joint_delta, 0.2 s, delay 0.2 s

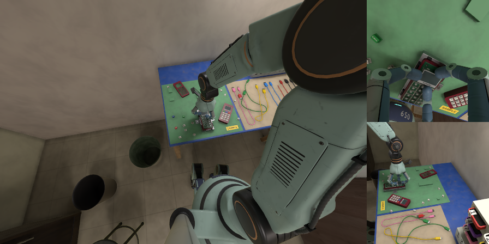R joints -19 17 122 -10 32 103, 354 118 27, -1 -4 -100, 23 -97 4, 29, tips 0 -20 131, 21 10 132, -22 11 132. Torso joints 217. Base. Camera 35 213 619, 41 2 -91, 5 -100 0

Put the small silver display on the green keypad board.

R500496500502504498509t500495500i504502500m496502500 B500500500
